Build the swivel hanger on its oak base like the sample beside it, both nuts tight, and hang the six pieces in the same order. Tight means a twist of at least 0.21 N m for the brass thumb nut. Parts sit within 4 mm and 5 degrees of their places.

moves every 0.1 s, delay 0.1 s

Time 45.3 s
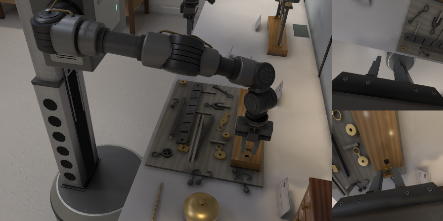C539 R569704451500600500597500476027e510611450 L525667600500600500477500403036e517574656

R500507500
hold
hold
hold
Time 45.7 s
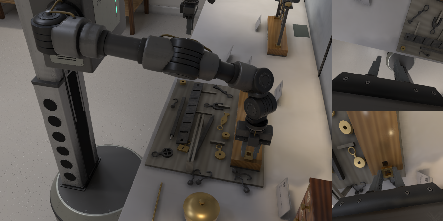C539 R569708450500600500597500477027e510614452 L525667600500600500477500403036e517575656

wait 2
R499502505
R500504510
R500506512
R500506509
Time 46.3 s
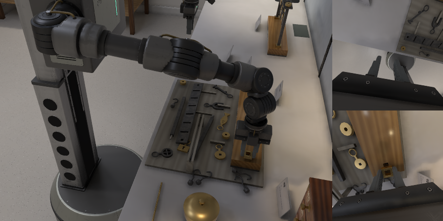C539 R569709452500600500597500477027e510615453 L525667600500600500477500403036e517575656

R500506505
R500505502
hold
R500502500500500500510
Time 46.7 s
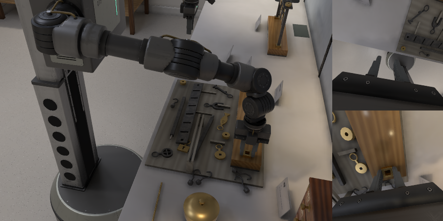C539 R569711455500600500597500477027e511617455 L525667600500600500477500403036e517575656

R500502500500500501508
hold
hold
hold
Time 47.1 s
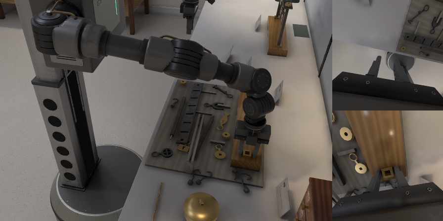C539 R569711455499600500597500477037e511618456 L525667600500600500477500403036e517575656

hold
hold
hold
R499486499500501500500 L498505488501507500485
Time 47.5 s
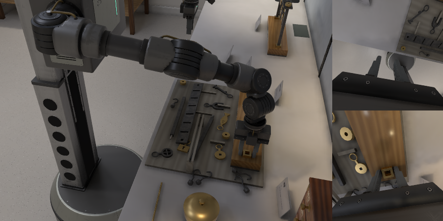C539 R569711455499600500597500477035e511618456 L525667600500600500477500403036e517575656

R495471498500503500500 L496511474502514500500
R483462495500509500500 L493518456503522500500
R468464491501516500500 L491523444504527500500e541503423
R454468487501524500500 L489525437505531500500e539507410
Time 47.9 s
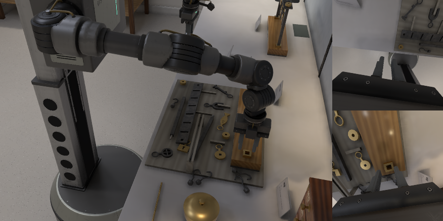C539 R567702455499600499596500472035e510609448 L523671592500600503461502408021e525575644

R445472485501530500500 L489525436505532500500e530512407
R440475485500532500500e464480439 L489526437505531501500e522518411
R439475486500533500500e464476448 L490526439505531502500e512520414
R438476486500533501500e463475455 L490526439505531503500e503521416
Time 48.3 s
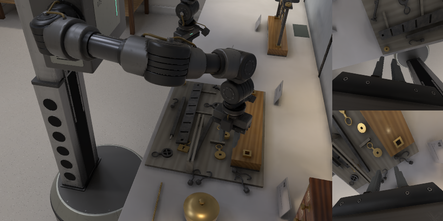C539 R547691449501600500579499439035e497598421 L519681566502600510426508433021e537579607

R438477485501533501500e462476461 L491526440505531503500e495521421
R437477485501533501500e459479463 L490526439505531503500
R438477485501533501500e458476468 L490525439505531503500
R437477485500533502500e457478471 L491525439505531504500
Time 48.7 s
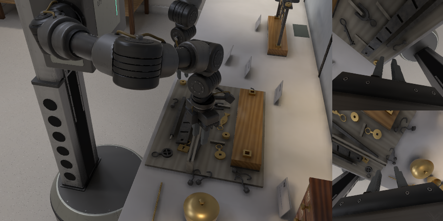C539 R523681444501600500544499410035e481589404 L515692542503599516405508471021e536588574

R438477485500533502500e455482473 L491525441505530504500
R440478486500532502500 L492525448504526504500
R446480487501530501500e454488478 L495525459504521503500e476529461
R458485490500523501500e464487486 L498525478502513502500e488530479
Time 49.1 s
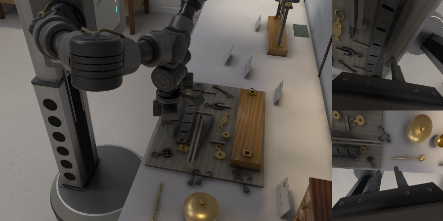C539 R498671438501600500501500400035e463581393 L511702518505597522401502512021e525597547

R472490494500515502500e476490493 L500523495501506501500
R487495499500508502500e489495497 L503515503
R496498501
hold
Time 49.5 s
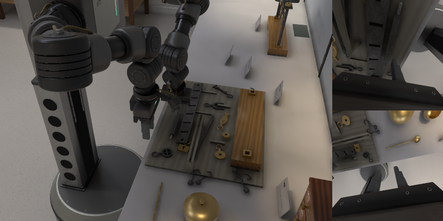C539 R486667435501600500478500403035e451578389 L510711513506597524403500525021e522607542

R499501499 L500500500
hold
hold
hold
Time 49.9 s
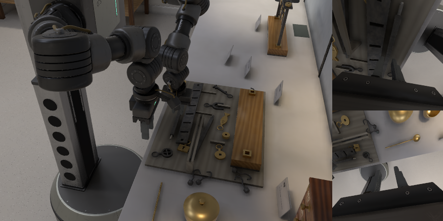C539 R485667435500600500477500403035e451578389 L510711512506597524403500524021e522607542

hold
L500508503
L500515506500499500500
L500519507e503520505
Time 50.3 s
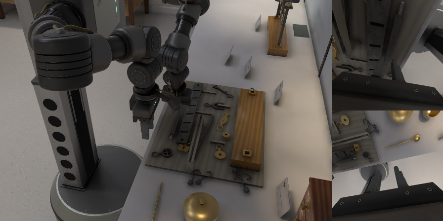C539 R485667435500600500477500403035e452578389 L511712513506597524403500524021e522607542

L501518506e504524508
L500515505
L500511503
L500506501
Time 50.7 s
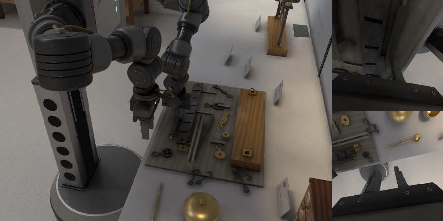C539 R486667435500600500477500403035e452578389 L511719515505597524403500523021e523615544

hold
hold
L500499500500500500479
hold
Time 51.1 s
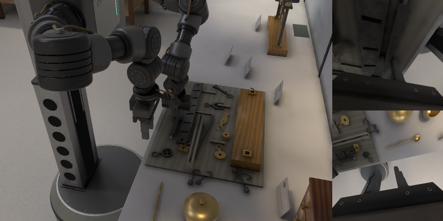C539 R486667435500600500477500403035e452578389 L511721516506597524403500523021e523617544

hold
hold
hold
hold
L501486501499500500500
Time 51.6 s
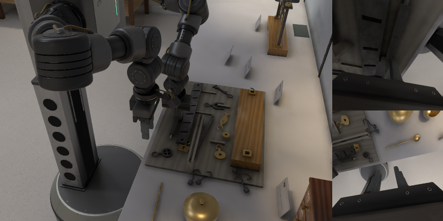C539 R486667435500600500477500403035e452578389 L511721516506597524403500523014e523616544

L504472503497500501500
L516462509490500502500
L528459516482500504500
L538458522475499506500
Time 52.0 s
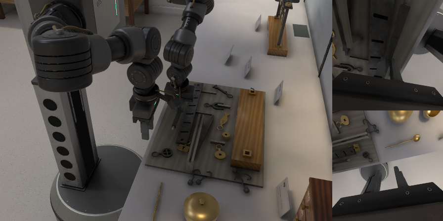C539 R485667434500600500477500403035e452578389 L514710517504599515403500524014e528609551

L543460526472499507500
L546461527471500507500
L546461526470500507500
L546462526470500507500
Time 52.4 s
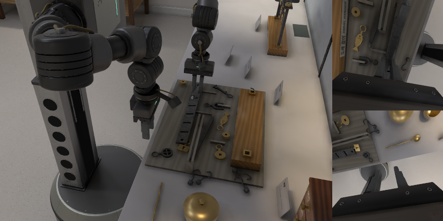C539 R486667435500600500477500403035e451578389 L532695527494597476403500523014e541600593

L547464527469500507500
L549466528468499508500
L550469529467499508500
L551471531467499508500
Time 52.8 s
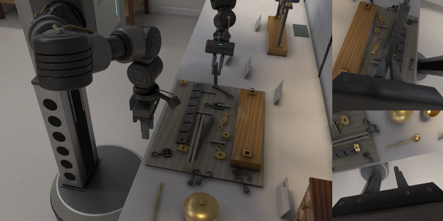C539 R486667435500600500477500403035e451578389 L551681538485577438403499523014e536605632

L552473532467500507500
L549474530469500507500
L543478527472500506500
L530490520479500504500
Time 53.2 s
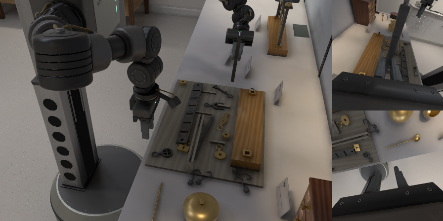C539 R486667435500600500477500403035e451578389 L571670550479540411403499523014e530616645

L518504512487500503500
L507511504494500502500
L502510501
L499506499
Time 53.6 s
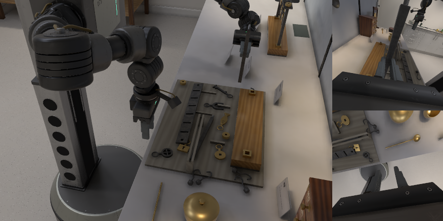C539 R486667435500600500477500403035e452578389 L578671555478524406403500523014e530625642

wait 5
L499498500
hold
hold
hold
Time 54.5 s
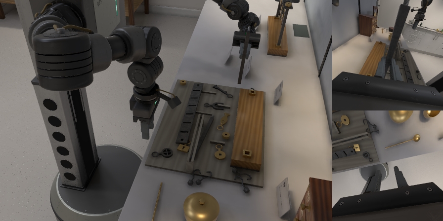C539 R486667435500600500477500403035e452578389 L578673555477525406403500523014e530626641

L504500496
L510501492
L514501488
L515501486
L515501486
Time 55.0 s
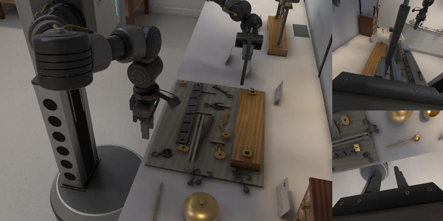C539 R486667435500600500477500403035e452578389 L581673552477524406403499523014e532627636

L515502487
L514502488499499500500
L513502488
L510504491
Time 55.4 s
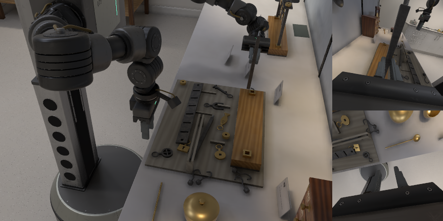C539 R486667435500600500477500403035e452578389 L587674547477524406403500523014e535628626

L506505495
L502507498
L499507500
L498510500
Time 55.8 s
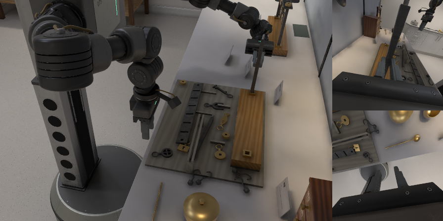C539 R486667435500600500477500403035e452578389 L590676544478524405403499523014e536630619

L499514500
L500517499
L500519500
hold
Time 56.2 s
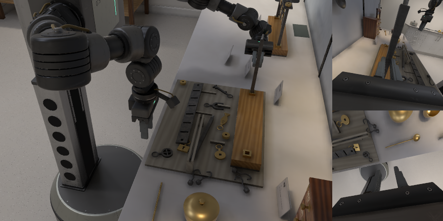C539 R485667435500600500477500403035e452578389 L590676544478522405403501523014e536632618

hold
hold
L500512501
L500506501
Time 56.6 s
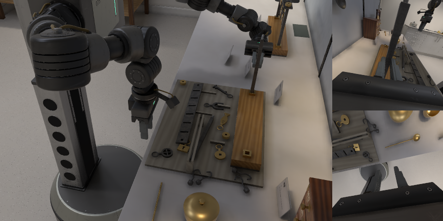C539 R485667435500600500477500403035e452578389 L590676544478521405403501523014e536633617

L500501501
L500497501
L500496502
L499495501
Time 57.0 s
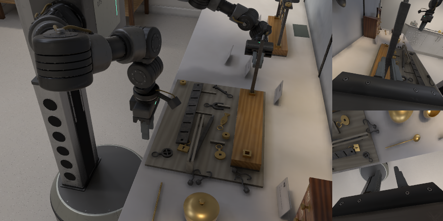C539 R486667435500600500477500403035e451578389 L590677544478523405403500522014e536631620

hold
hold
L500499500
hold
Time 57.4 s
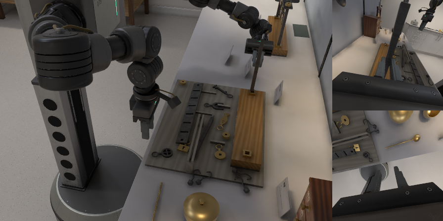C539 R486667435500600500477500403035e451578389 L590676544478524405403500523014e536630621

hold
L500500499498500500500
L500503499497500500500
L500506499
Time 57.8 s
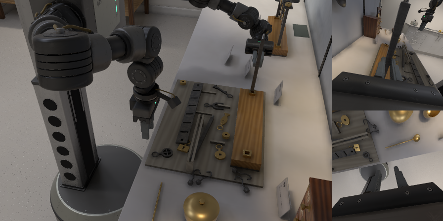C539 R486667435500600500477500403035e452578389 L590676544478523405403500523014e536630620

L499508499
L499508500
L499508500
L499507500
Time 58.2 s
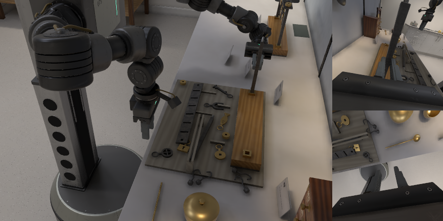C539 R486667435500600500477500403035e452578389 L590679544478522405403500523014e536633618

L499506500
hold
hold
L500499500
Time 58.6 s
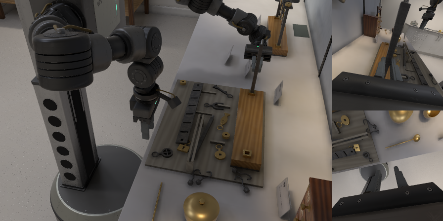C539 R486667435500600500477500403035e452578389 L590681544478522405403500522014e536635616

hold
hold
hold
L499507500
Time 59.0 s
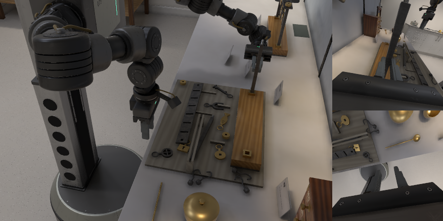C539 R486667435500600500477500403035e452578389 L590682544478522405403500523014e536635616

L499515500
L499517500
L499512500
L500506500
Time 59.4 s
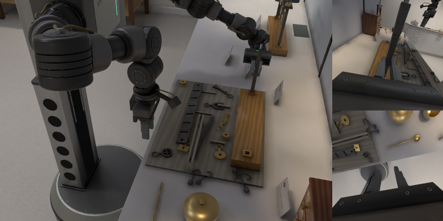C539 R486667435500600500477500403035e452578389 L590687544478522405403500523014e535639612

hold
hold
L499501500
hold
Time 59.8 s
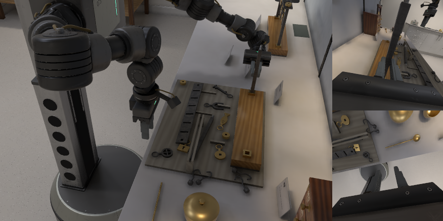C539 R485667435500600500477500403035e452578389 L590687544478521405403500523014e535640610

hold
hold
L500501500500500501517
hold
hold
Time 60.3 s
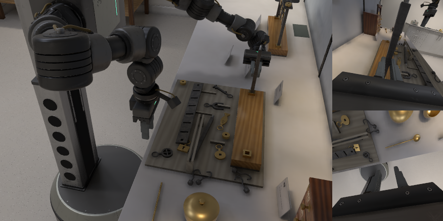C539 R486667435500600500477500403035e452578389 L590688544478521405403500522014e535640610

hold
hold
hold
hold
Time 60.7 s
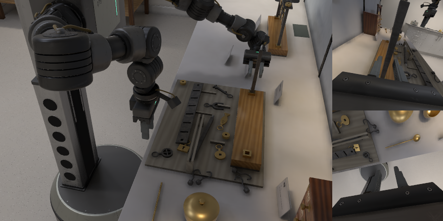C539 R486667435500600500477500403035e452578389 L590688544478521405403500522031e535640609

hold
hold
hold
hold
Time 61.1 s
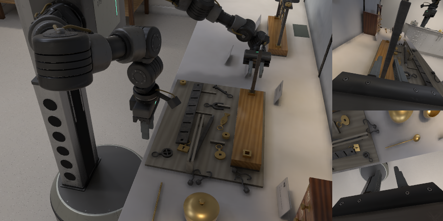C539 R486667435500600500477500403035e452578389 L590688544478521405403500522031e535640609

hold
hold
hold
hold
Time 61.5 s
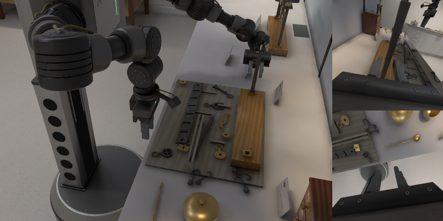C539 R486667435500600500477500403035e452578389 L590688544478521405403500522031e535640609

hold
hold
hold
hold
hold
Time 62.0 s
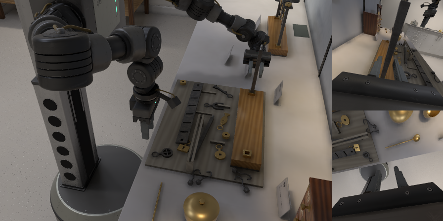C539 R486667435500600500477500403035e452578389 L590688544478521405403500522031e535640609

hold
R508505510500494500489 L502497514
R516511521500488500500 L503494528501499501500
R526517533500482500500 L498491537507498505500
R532519540500479500500 L489491537512497509500
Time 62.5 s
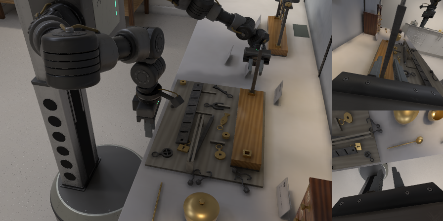C539 R488669438500600500485500401024e458578391 L591686549478522405402499522031e535639613

R532520542500477500500e554506535 L478489534518494513500
R529519539500478500500e548508535 L468491528522492515500
R528519536500480499500e541509534 L461490523525491516500e485460552
R531521539501478499500e541513538 L456490525529488518500
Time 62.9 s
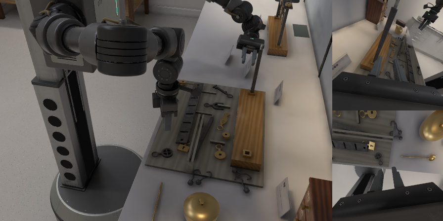C539 R501677454499600500515500401024e479580405 L584683562481539410403480512031e532624637

R536524544501475499500e542515545 L451489529532484520500
R539525549500473500500 L448487533534479520500
R540525551500472499500 L447487534534476518500
R539525550500472499500 L448486534534474515500
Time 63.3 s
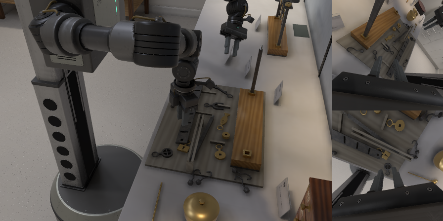C539 R515686471499600500546500411024e496586422 L565679573485569429412457477031e523610656

R539526548501472499500 L448485533533472512500
R539526548501472499500 L449484533532471509500
R539526548500473499500 L449484533531469507500e496467500
R536526544500475499500e515518559 L453484532529470504500e502458489
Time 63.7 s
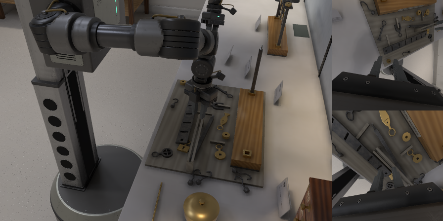C539 R531697491499600500577501436024e508595444 L544673587492592461438465430031e516600664

R530526537500479499500 L457486530527472501500e505451483
R520526523500486499500 L467488523521478499500e505456481
R509524509500494499500 L479491515514485499500e504468484
R503515500 L490495507507492500500e502481490
